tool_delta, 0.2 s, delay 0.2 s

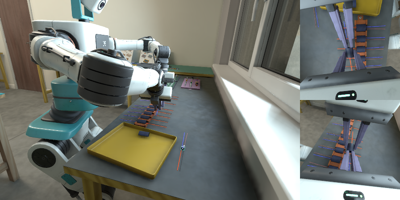R 49 304 745, 12 71 69, 98 0 -18, 9. L 57 307 789, -2 99 -10, -98 0 18, 30. Base. Camera 378, 1 34 94, 100 -3 0

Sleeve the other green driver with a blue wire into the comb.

R501501494500500500507 L500500500500500500497 B500500500
